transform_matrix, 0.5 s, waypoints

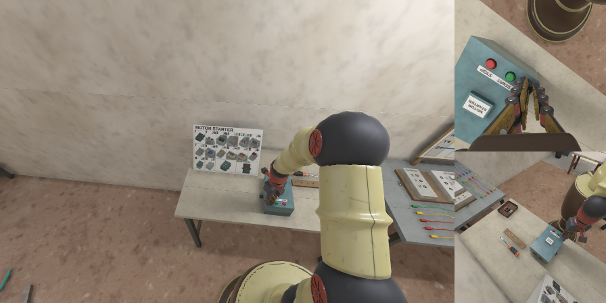R 463 -53 122, -1 1 -100, -47 88 1, 8. Base. Camera 55 186 972, 66 -4 -75, -6 -100 0
matrix: -0.884 -0.467 -0.008 0.463 -0.467 0.884 0.006 -0.053 0.004 0.008 -1.000 0.122; gripper: 0.008
base: 0.000 0.000 0.000

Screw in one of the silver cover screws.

matrix: -0.968 -0.252 -0.009 0.464 -0.252 0.968 0.006 -0.054 0.007 0.008 -1.000 0.121; gripper: 0.023
